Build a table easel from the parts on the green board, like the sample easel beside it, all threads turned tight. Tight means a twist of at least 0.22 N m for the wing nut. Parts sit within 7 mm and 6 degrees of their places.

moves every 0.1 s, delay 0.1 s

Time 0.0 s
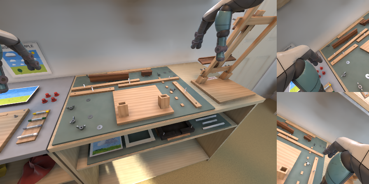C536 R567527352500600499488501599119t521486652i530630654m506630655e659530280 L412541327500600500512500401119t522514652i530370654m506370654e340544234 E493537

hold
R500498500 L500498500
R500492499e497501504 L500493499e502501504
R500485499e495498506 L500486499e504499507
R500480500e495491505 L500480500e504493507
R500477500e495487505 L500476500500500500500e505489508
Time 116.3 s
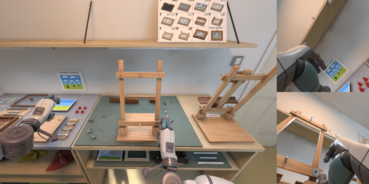C530 R537618357498532595519407532020t524530633i525586635m509554593e641619254 L387598370463559572492575435050t521477653i534407655m509407654e334547230 E500530

R546496514484494504500e542447487
R542498525483495503500e534450491
R535500536482497503500e522459500
R528500543482498502500e512468509
R522502548483499501500e504478517
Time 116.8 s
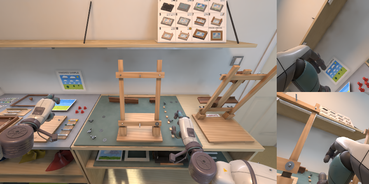C530 R558617367486558581521422559020t524530633i525586635m509554593e660595249 L387597370463559572492575435050t521477653i534407655m509407654e334547230 E500530

R518502550484500501500e498484523
R515503551485501501500e492488529
R513503552485501500500e488490533
R511505553485502499500e484491537
R510505553485503498500e480492540
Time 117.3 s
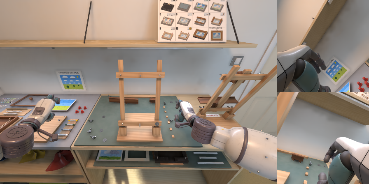C530 R569619395484579559524445580020t524530633i525586635m509554593e656585265 L387598370463559572492575434050t521477653i534407655m509407654e334547230 E500530

R509506553486504498500e476493542
R508507553486505498500e473493544
R508508554486506498500e468492546
R508508554486506497500e464492546
R508509554486507497500e458492547
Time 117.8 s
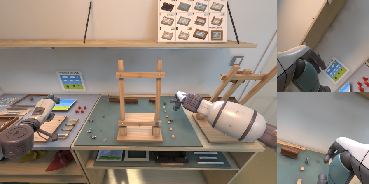C530 R573623419488591539529465589020t524530633i525586635m509554593e645582283 L387598370463559572492575434050t521477653i534407655m509407654e334547230 E500530

R508512553485508497500e452492548
R507513552485509497500e446491548
R507516549486510496500e440490547
R506518540487510496500e439491541
R504518530489509496500e442491534
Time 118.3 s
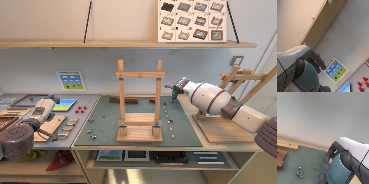C530 R578630445494599514541490590020t524530633i525586635m509554593e620577308 L387597370463559572492575434050t521477653i534407655m509407654e334547230 E500530

R502517518492507497500
R501514509495505497500
R500508503
hold
R500501499500500499500
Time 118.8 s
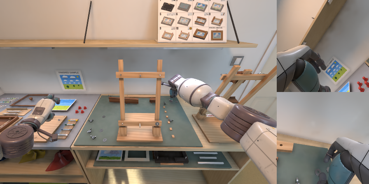C530 R580637453498600500551501586020t524530633i525586635m509554593e600574319 L387598370463559572492575434050t521477653i534407655m509407654e334547230 E500530

hold
R500502500
R499508500499500500500
R499515499
R499516499
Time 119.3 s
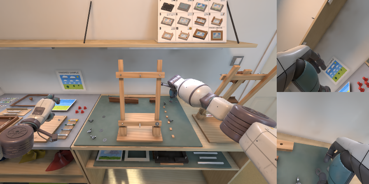C530 R580640453498600499551501586020t524530633i525586635m509554593e598575319 L387597370463559572492575435050t521477653i534407655m509407654e334547230 E500530

R500514500
R500510500
R499508500
R499504500
hold
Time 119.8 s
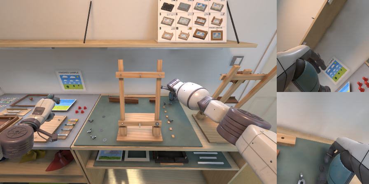C530 R580645453499600499551501586020t524530633i525586635m509554593e597578319 L387597370463559572492575434050t521477653i534407655m509407654e334547230 E500530

R500501500
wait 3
R500501500
R501502500
hold
hold
Rt500501500i500498500
Rt500505500i501495500
hold
Ri500496500
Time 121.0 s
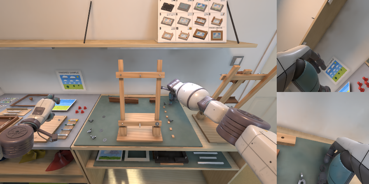C530 R580646453499600500551501586016t525533633i526584635m509554593e597578319 L387598370463559572492575434050t521477653i534407655m509407654e334547230 E500530

Ri500496501
Ri500496501
Rt499502500i500496500
Rt500503500i501495500
Rt500503500i501495500
Rt500503500
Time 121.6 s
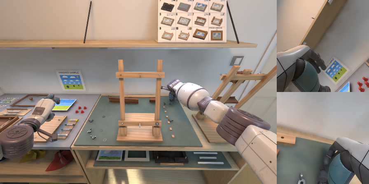C530 R580646453499600500551501586009t524537633i526578635m509554593e597578319 L387597370463559572492575435050t521477653i534407655m509407654e334547230 E500530

R499501500i500495500
Rt500503500i500495500
Rt500499500i500499500
Rt500502498i500498498m500500498
Rm500499496
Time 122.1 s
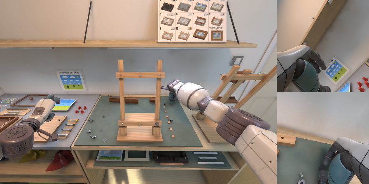C530 R580646453499600500551501586005t524539634i527574636m509554593e597578319 L387597370463559572492575435050t521477653i534407655m509407654e334547230 E500530

Rt501504498i501496499
Rm500500496
Rt500504499m500500496
Rm500500496
Rm500500496
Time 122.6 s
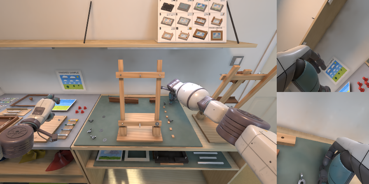C530 R580646453499600500551501586005t524539633i527574635m509554586e597578319 L387597370463559572492575435050t521477653i534407655m509407654e334547230 E500530

R500498500
R500495500m500501497
R500488500
R499481499500499499500
R496476494503496499500i500497498
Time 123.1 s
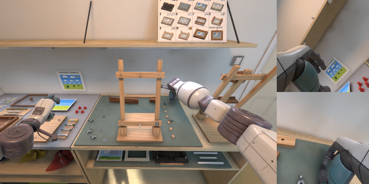C530 R580642453499600500551501586005t524539633i527574636m509555582e598577319 L387597370463559572492575434050t521477653i534407655m509407654e334547230 E500530

R493473487506492500500e539496484
R491469479509488500500e550496477
R488464474511486499500i501496498
R487462470512485499500
R488463469511485499500
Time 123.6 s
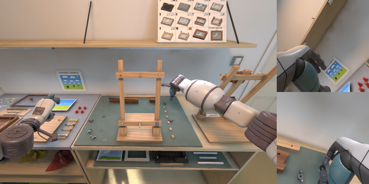C530 R575625445500599515534486593006t524539633i527574635m509555582e617575310 L387598370463559572492575435050t521477653i534407655m509407654e333547230 E500530

R489462468511486498500m500501499e542493471
R490462467512486497500e539491471
R492463465512486497500e537491470
R494462464511486497500
R495464462511486496500
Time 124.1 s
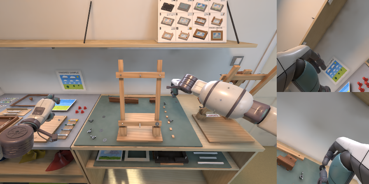C530 R570604428500593537508463593006t524539633i527574635m509556581e639572295 L387598370463559572492575435050t521477653i534407655m509407654e334547230 E500530

R495463462512486496500
R495464461512486495500
R495463461512487495500e528487467
R495463461513488494500e525485468
R495463461513488493500
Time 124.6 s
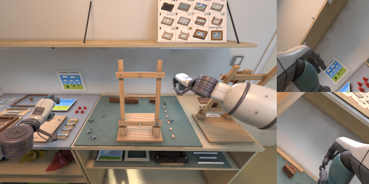C530 R567584409497582557483444581006t524539633i527574635m509556581e655567278 L387597370463559572492575435050t521477653i534407655m509407654e334547230 E500530

R494463460513488493500
R492465461513489492500
R490465462513490491500
R488467463513491491500
R484469465513491491500e511488481
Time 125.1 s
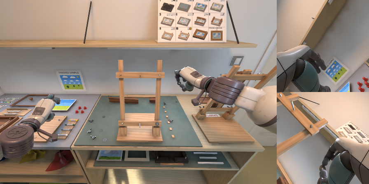C530 R563564389497566575459431559006t524539633i527574635m509556581e665561262 L387598370463559572492575435050t521477653i534407655m509407654e334547230 E500530

R480471468514492490500
R475475472514493489500
R469480476513493488500
R462486483513494488500
R458491490513496488500t501503499i500497499
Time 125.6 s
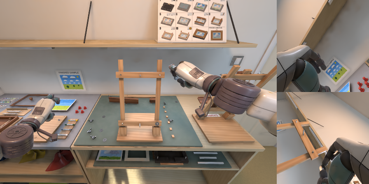C530 R550549374497546589438430535006t524539633i527574635m509556581e667558258 L387597370463559572492575435050t521477653i534407655m509407654e334547230 E500530

R460497499512497489500m500499501e481511533
R465501506511498490500m500499502e481509531
R477503510509499492500m500499503e485508523
R489504510506499494500e490507513
R497503506m500500502
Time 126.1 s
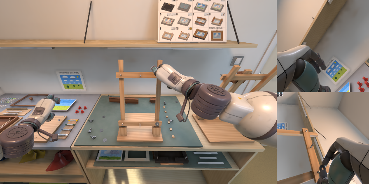C530 R533548375501528596425437519005t525539633i527574636m509555583e658563273 L387598370463559572493575434050t521477653i534407655m509407654e334547230 E500530

R500500502
hold
hold
R501502506
R502503511501500500500
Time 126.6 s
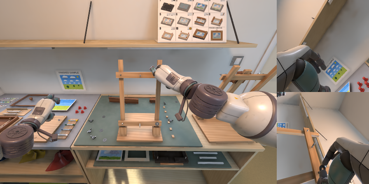C530 R532549377501527596424438518006t525539633i527574636m509555584e657564274 L387597370463559572492575435050t521477653i534407655m509407654e334547230 E500530

R502502509
hold
R500499500
hold
hold
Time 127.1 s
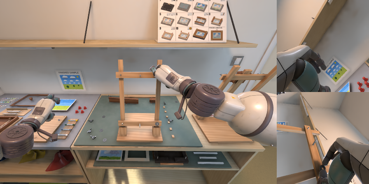C530 R533549380501526596424438518006t525539633i527574636m509555584e657565275 L387597370463559572492575434050t521477653i534407655m509407654e334547230 E500530

R499500501
R499499501
R500500502
R500500503
R500501503
